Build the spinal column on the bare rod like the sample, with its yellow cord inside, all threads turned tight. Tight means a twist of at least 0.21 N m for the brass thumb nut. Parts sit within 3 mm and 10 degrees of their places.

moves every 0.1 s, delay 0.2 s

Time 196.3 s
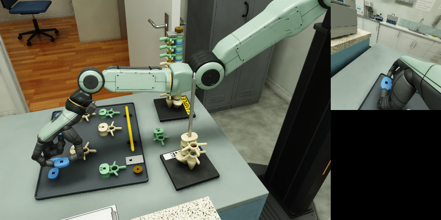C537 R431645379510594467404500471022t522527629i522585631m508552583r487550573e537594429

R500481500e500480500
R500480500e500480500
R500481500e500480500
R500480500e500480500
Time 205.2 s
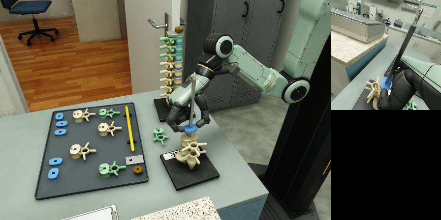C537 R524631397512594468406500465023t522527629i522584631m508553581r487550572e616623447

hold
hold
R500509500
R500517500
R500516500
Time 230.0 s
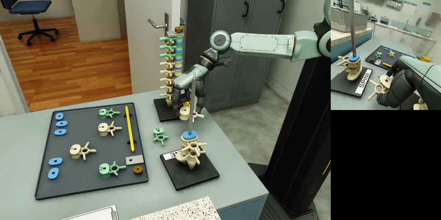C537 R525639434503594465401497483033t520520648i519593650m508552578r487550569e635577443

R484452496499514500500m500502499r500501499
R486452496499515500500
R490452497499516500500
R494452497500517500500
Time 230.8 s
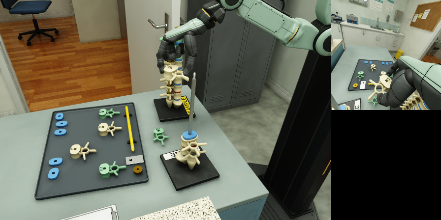C537 R513594430485593466406497533034t520520648i519593650m508554576r487551567e630578448

R516472480501515499500
R519479476501512499500
R519483474500510499500
R519488471500508499500
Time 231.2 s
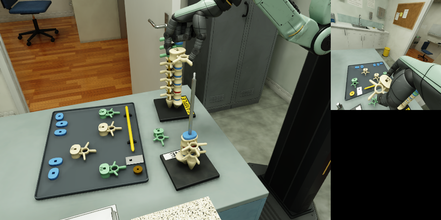C537 R519579424477594473417496555034t520520648i519593650m508554576r487551567e625578450

R519492469500506498500
R516495472500504498500
R512498478500502499500
R507500487
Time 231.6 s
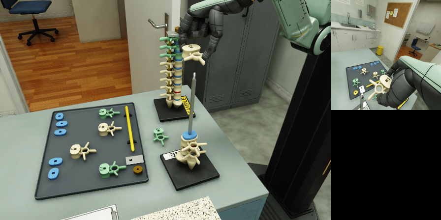C537 R528573411474593476424496565034t520520648i519593650m508554576r487551567e619578448

R502500496500500499500
hold
hold
hold
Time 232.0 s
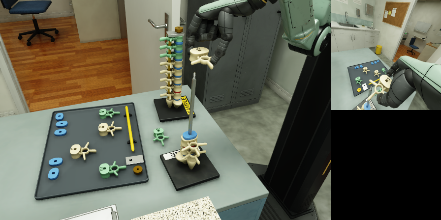C537 R530573407474594476426496567034t520520648i519593650m508554576r487551567e618578447

hold
R498501493500499499500
R496502486500498500500
R495503481500498500500
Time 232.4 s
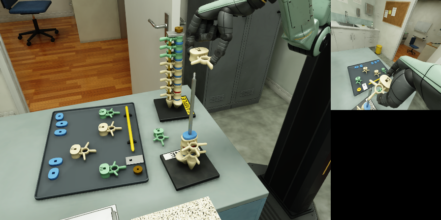C537 R530573406475594476425497567034t520520648i519593650m508554576r487551567e618578447

R494503479500498500500
R495502482500498500500
R497502487500498500500
R499505494
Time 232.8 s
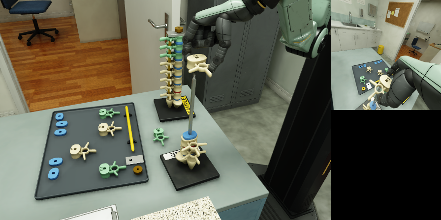C537 R527574397476594476423497564034t520520648i519593650m508554576r487551567e614578442

R499507499
R500510501
R500512500
R500515500
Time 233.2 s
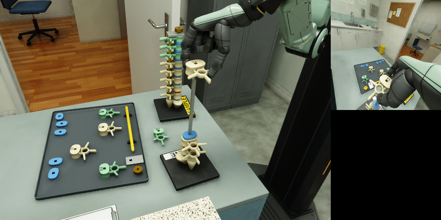C537 R527578395476594475423497563034t520520648i519593650m508554576r487551567e615578443

R500517500
R500522500
R501529500
R501537500
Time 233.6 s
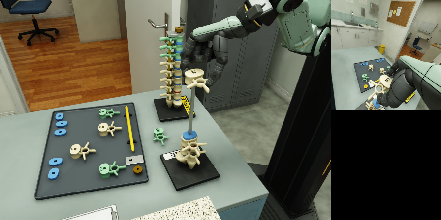C537 R527584395476594476423497563034t520520648i519593650m508554576r487551567e617578445

R500544500
R500548500
R500549500
R501548500
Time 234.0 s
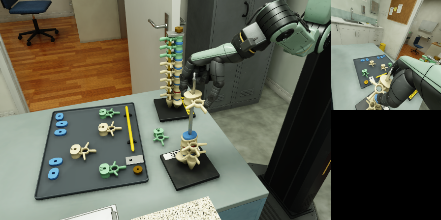C537 R527602395476594476423497563034t520520648i519593650m508554576r487551567e623578451

R500544500
R500536500
R501526500
R501516500
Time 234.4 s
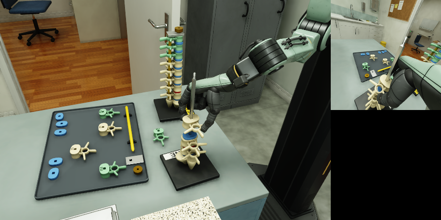C537 R527623396476594476423497563034t520520648i519593650m508554576r487551567e626578455

R500510500
R500505500
hold
hold
